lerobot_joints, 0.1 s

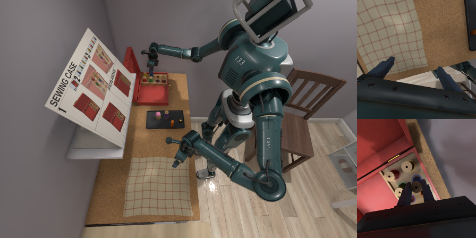R joints 31 29 -5 62 27 -85 6, 534 -447 79, 16 -4 -99, -27 -96 0, 25. L joints 41 76 -67 124 63 -67 20, 354 302 155, 15 -8 -98, -50 -87 0, 110. Torso joints 508. Base. Camera 431 633 949, -8 -57 -81, -100 5 7
{"right_j1.pos": 30.9, "right_j2.pos": 29.3, "right_j3.pos": -4.9, "right_j4.pos": 62.0, "right_j5.pos": 26.5, "right_j6.pos": -84.7, "right_j7.pos": 6.5, "right_grip.pos": 23, "left_j1.pos": 41.1, "left_j2.pos": 75.8, "left_j3.pos": -66.7, "left_j4.pos": 124.3, "left_j5.pos": 63.0, "left_j6.pos": -67.0, "left_j7.pos": 20.1, "left_grip.pos": 100, "t1.pos": 508.3, "forward.pos": 0.0, "left.pos": 0.0, "turn_left.pos": 0.0}

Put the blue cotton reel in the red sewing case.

{"right_j1.pos": 30.9, "right_j2.pos": 29.0, "right_j3.pos": -5.0, "right_j4.pos": 60.9, "right_j5.pos": 26.4, "right_j6.pos": -83.6, "right_j7.pos": 6.2, "right_grip.pos": 0, "left_j1.pos": 41.1, "left_j2.pos": 75.8, "left_j3.pos": -66.7, "left_j4.pos": 124.3, "left_j5.pos": 63.0, "left_j6.pos": -67.0, "left_j7.pos": 20.1, "left_grip.pos": 100, "t1.pos": 508.3, "forward.pos": 0.0, "left.pos": -0.1, "turn_left.pos": 0.0}
